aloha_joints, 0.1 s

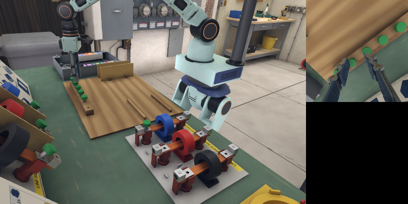R joints 15 49 -13 72 12 60 -3, 594 -229 107, -1 1 -100, 43 90 1, 42. Torso joints 412. Base. Camera 816 727 491, -50 -72 -48, -83 55 5
[0.259, 0.863, -0.221, 1.259, 0.201, 1.050, -0.059, 0.31, 0.412, 0.000, 0.000, 0.000]

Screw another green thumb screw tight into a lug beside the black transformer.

[0.298, 0.887, -0.201, 1.215, 0.181, 1.056, -0.165, 0.31, 0.412, 0.000, 0.000, 0.000]
